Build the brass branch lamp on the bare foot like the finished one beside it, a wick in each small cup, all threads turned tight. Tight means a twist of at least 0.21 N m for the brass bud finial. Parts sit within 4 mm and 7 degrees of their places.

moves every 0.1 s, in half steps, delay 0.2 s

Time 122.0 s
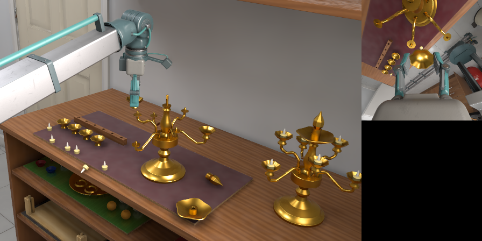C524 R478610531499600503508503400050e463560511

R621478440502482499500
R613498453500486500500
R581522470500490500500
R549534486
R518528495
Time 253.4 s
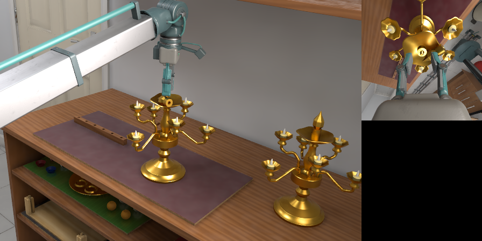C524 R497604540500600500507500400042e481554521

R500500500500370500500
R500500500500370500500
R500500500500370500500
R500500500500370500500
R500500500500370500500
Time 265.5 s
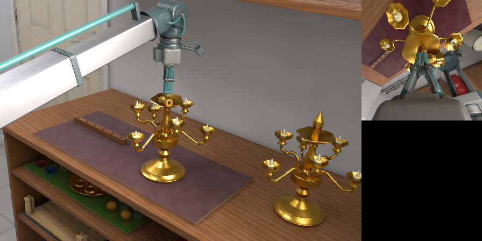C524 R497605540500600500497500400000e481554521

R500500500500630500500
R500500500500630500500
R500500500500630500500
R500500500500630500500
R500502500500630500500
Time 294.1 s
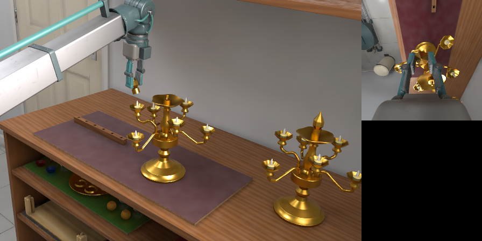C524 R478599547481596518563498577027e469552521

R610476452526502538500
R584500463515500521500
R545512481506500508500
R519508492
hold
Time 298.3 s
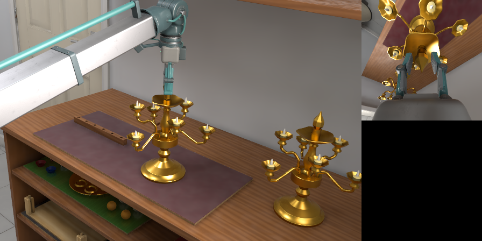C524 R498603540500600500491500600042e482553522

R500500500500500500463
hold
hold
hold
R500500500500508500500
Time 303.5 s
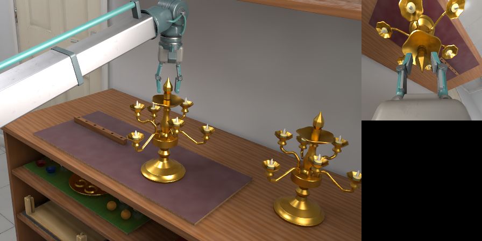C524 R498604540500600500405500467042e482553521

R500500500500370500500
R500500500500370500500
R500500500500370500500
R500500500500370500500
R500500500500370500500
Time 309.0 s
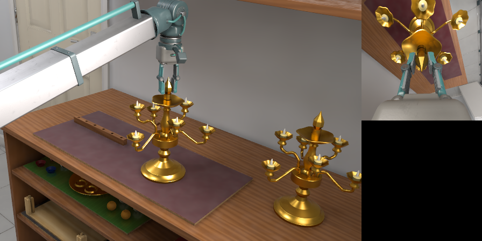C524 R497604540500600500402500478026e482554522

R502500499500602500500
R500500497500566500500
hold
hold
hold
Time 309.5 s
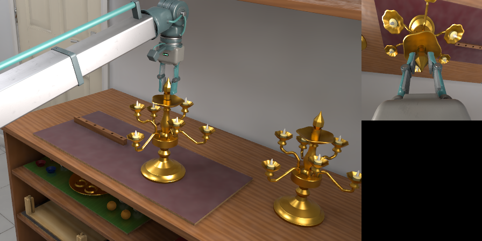C524 R497604540500600500414500551026e482554522

R500500497500500500500
R500500497500500500515
hold
hold
hold
hold
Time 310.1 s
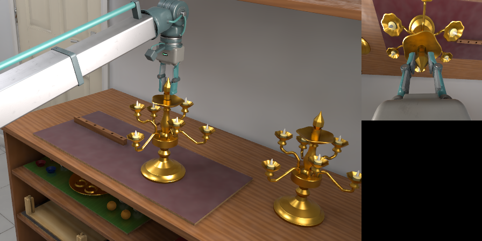C524 R498604539500600500415500553035e482554521

R500500503
R500500503500494500500
R498500501500462500500
R500500500500424500500
R500500500500392500500
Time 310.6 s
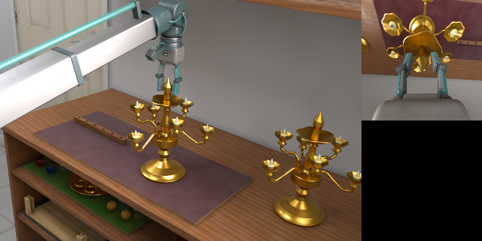C524 R498604540500600500412500547042e482554522

R500500500500378500500
R500500500500372500500
R500500500500370500500
R500500500500370500500
R500500500500370500500
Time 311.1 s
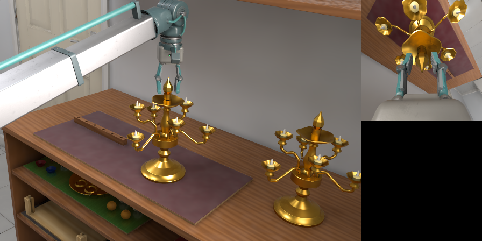C524 R498604539500600500409500458042e482554522

R500500500500370500500
R500500500500370500500
R500500500500370500500
R500500500500370500500
R500500500500370500500
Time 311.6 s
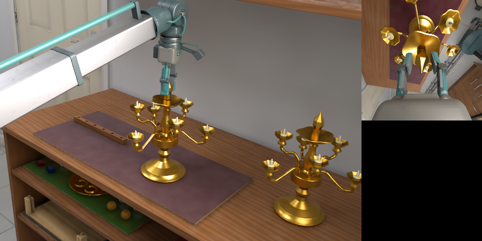C524 R498604539500600500487500401042e482554521

R500500500500370500500
R500500500500370500500
R500500500500370500500
R500500500500370500500
R500500500500370500500
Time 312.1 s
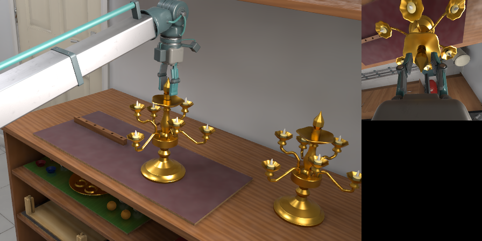C524 R498604539500600500583500444042e482554521

R500500500500370500500
R500500500500370500500
R500500500500370500500
R500500500500370500500
R500500500500370500500
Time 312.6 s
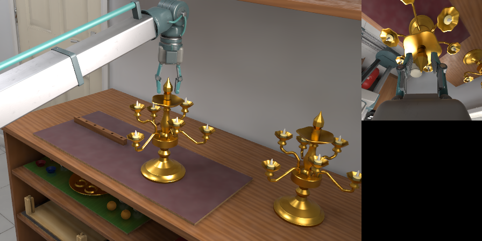C524 R498604539499600500591500541042e482554521

R500500500499370498500
R500500500499370498500
R500500500500372500500
R500500500500382500500
R500500500500398500500
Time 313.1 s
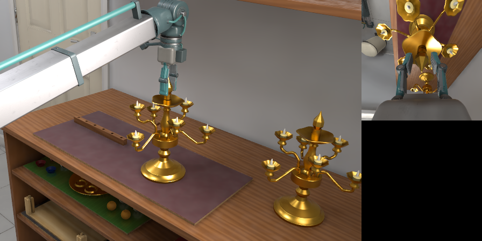C524 R498604539500600500524500597042e482554522

R500500500500434500500
R500500500500468500460
R500500500500490500460
R500500500500498500460
hold
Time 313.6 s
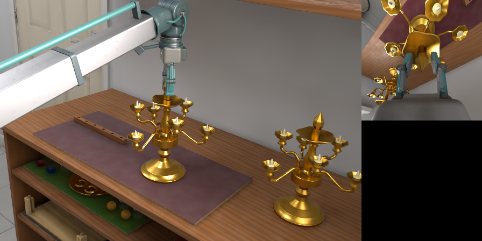C524 R498604539500600500476500597037e482554522

R500500500500502500468
hold
R500500500500506500500
R500500500500538500500
R500500500500576500500
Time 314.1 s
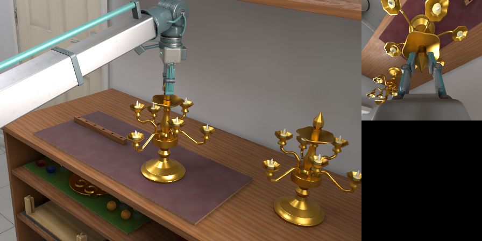C524 R498604540500600500479500598026e482554522

R500500500500608500500
R500500500500622500500
R500500500500628500500
R500500500500630500500
R500500500500630500500
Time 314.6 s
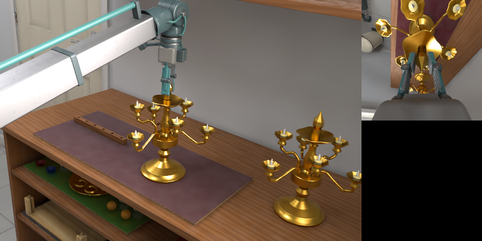C524 R498604539500600500552500586026e482554522

R500500500500630500500
R500500500500630500500
R500500500500630500500
R501500502500630500500
R501500502500630500500
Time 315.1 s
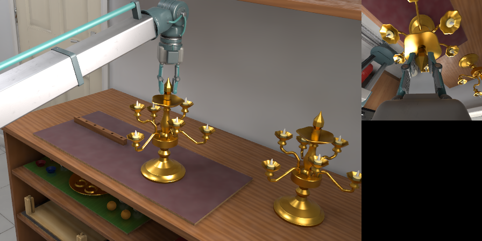C524 R497604539500600500600500502026e482554521

R501500502500630500500
R501500502500630500500
R501500502500632500500
R503502500500632500500
R503502500500630500500
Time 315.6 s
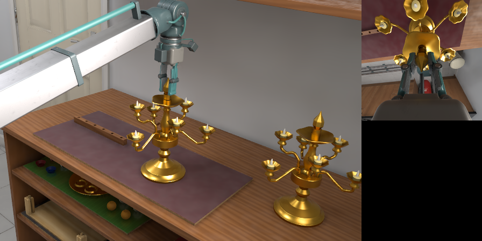C524 R497604539500600500554500416026e482554521

R503502500500630500500
R503502500500630500500
R503502500500630500500
R502502499500630500500
R502502499500630500500
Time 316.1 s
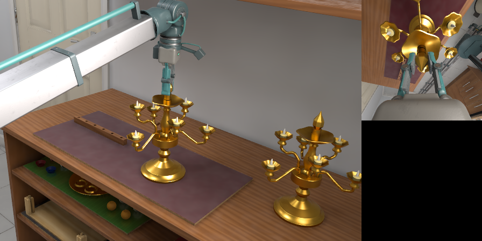C524 R497604540500600500458500409026e482554521

R502502499500630500500
R502502499500630500500
R502502499500632500500
R502502499500630500500
R502502499500618500500
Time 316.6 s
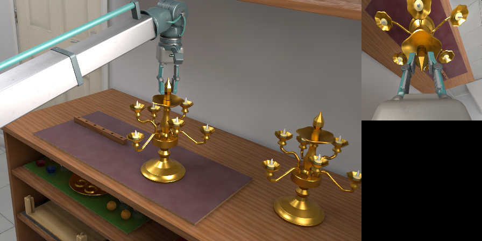C524 R497604540500600500401500487026e482554522

R502502499500600500500
R502502499500566500500
hold
R500502497500510500500
hold
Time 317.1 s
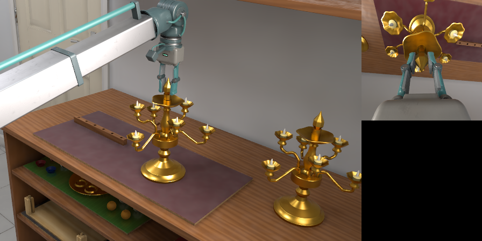C524 R497604540500600500414500552026e482554522

hold
R502502499500500500515
hold
hold
R500500500
hold
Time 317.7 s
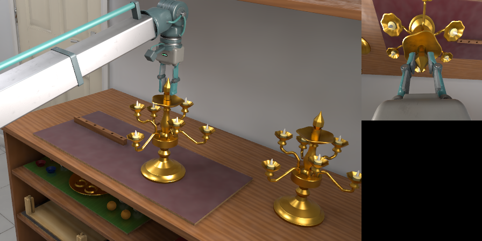C524 R498605539500600500415500553038e482554521

hold
R500500500500492500500
R500500500500460500500
R500500500500422500500
R500500500500392500500
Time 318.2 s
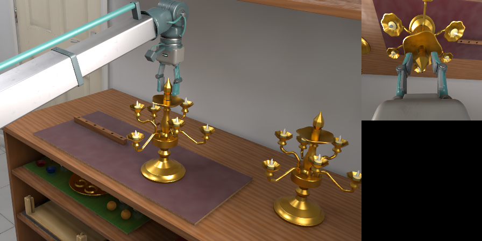C524 R498604539500600500411500546042e482554521

R500500500500378500500
R500500500500374500500
R500500500500372500500
R500500500500370500500
R500500500500370500500
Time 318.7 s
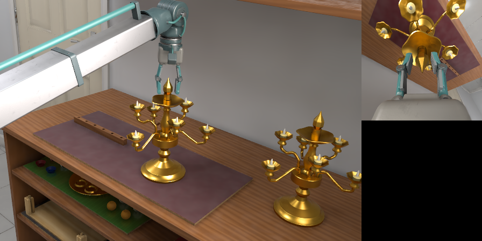C524 R498604539500600500409500459042e482554521

R500500500500370500500
R500500500500370500500
R500500500500370500500
R500500500500370500500
R500500500500370500500
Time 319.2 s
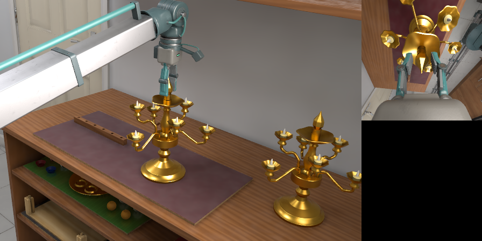C524 R498604539500600500487500401042e482554521

R500500500500370500500
R500500500500370500500
R500500500500370500500
R500500500500370500500
R500500500500370500500
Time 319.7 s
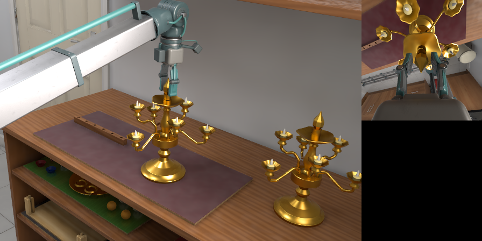C524 R498604539500600500570501429042e482554521

R500500500499370498500
R500500500500370500500
R498500501500370500500
R500500500500370500500
R500500500500370500500
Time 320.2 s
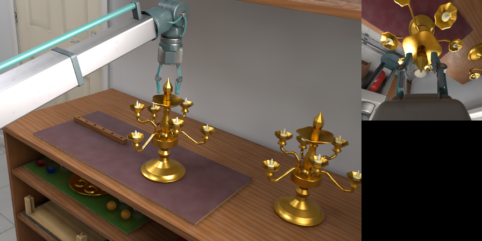C524 R498604539500600500598500521042e482554521

R500500500500370500500
R500500500500370500500
R500500500500372500500
R500500500500382500500
R500500500500398500500
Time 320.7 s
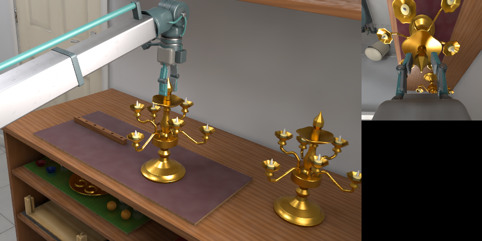C524 R498604539500600499524501597042e482554522

R500500500500434500500
R500500500500468500460
R500500500500490500460
R500500500500498500460
R500500500500500500463
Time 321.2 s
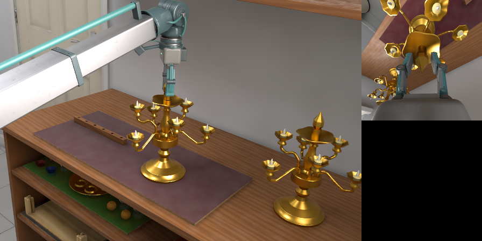C524 R498604539500600499477501597037e482554522

hold
hold
R499500498500508500500
R499500498500540500500
R500500500500578500500
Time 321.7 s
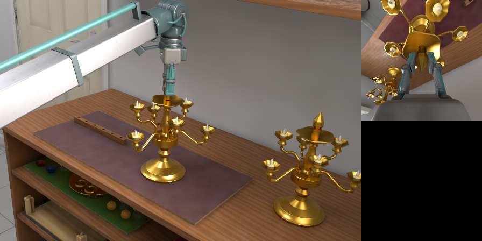C524 R498604540500600499477501597026e482554522

R500500500500608500500
R500500500500622500500
R500500500500626500500
R500500500500628500500
R500500500500630500500
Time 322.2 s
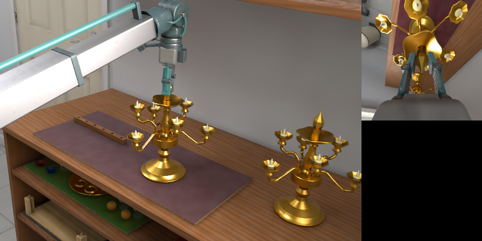C524 R498604539500600500543501590026e482554522

R500500500500630500500
R500500500500630500500
R501500502500630500500
R501500502500632500500
R501500502500632500500
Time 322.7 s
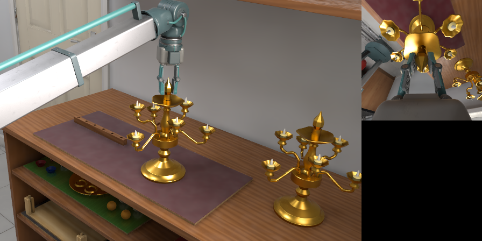C524 R497605539499600500600501502026e482554521

R501500502500630500500
R501500502500630500500
R501500502500630500500
R503500500500630500500
R503500500500630500500
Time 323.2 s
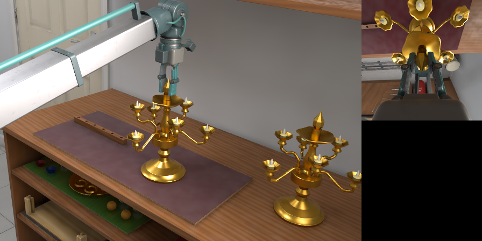C524 R497605539500600500563500422026e482554521

R503500500500630500500
R503500500500630500500
R503500500500630500500
R502500499500632500500
R502500499500632500500
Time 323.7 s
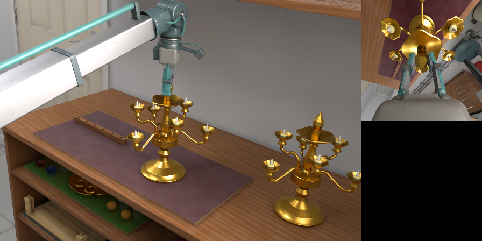C524 R497605540500600500458500409026e481554521

R502500499500630500500
R502500499500630500500
R502500499500630500500
R502500499500628500500
R502500499500618500500
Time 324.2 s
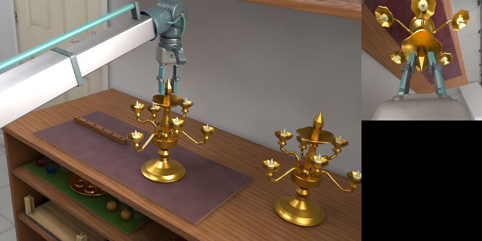C524 R497605540500600500401500488026e481554522

R500500497500602500500
R500500497500566500500
R500500497500532500500
hold
hold
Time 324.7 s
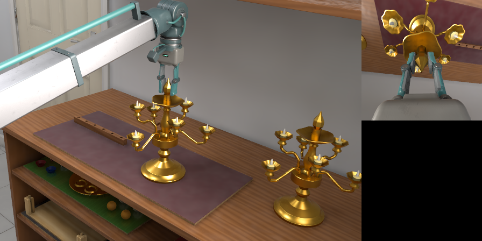C524 R498605540500600500414500551026e482554522

hold
R500500497500500500515
hold
hold
hold
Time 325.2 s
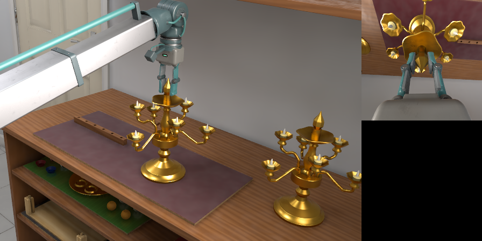C524 R498605539500600499415501553038e482554521

hold
hold
R498500501500478500500
R498500501500440500500
R500500500500404500500
R500500500500384500500
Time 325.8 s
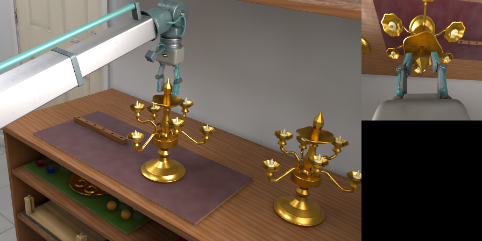C524 R498605539500600500411500546042e481554521

R500500500500374500500
R500500500500370500500
R500500500500370500500
R501500502500370500500
R501500502500370500500
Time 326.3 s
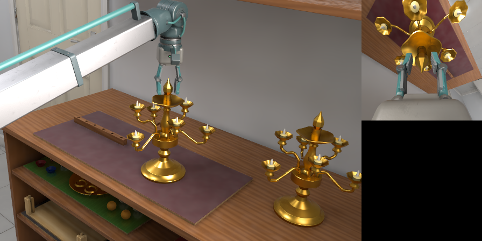C524 R497605539501600500409500458042e481554521

R500500500500370500500
R500500500500370500500
R500500500500368500500
R500500500500368500500
R500500500500368500500
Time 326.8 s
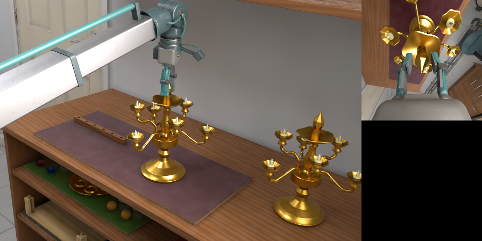C524 R498605539500600500488501401042e482554521

R500500500500370500500
R500500500500370500500
R500500500499370498500
R500500500499370498500
R500500500500368500500
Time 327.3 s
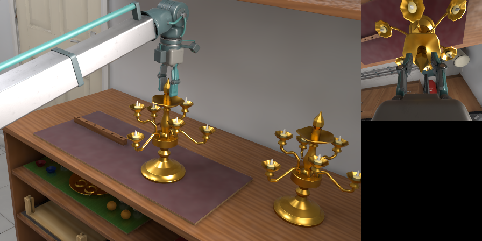C524 R498605540500600501578501438042e482554521

R500500500500368500500
R500500500500370500500
R500500500500370500500
R500500500500376500500
R500500500500386500500
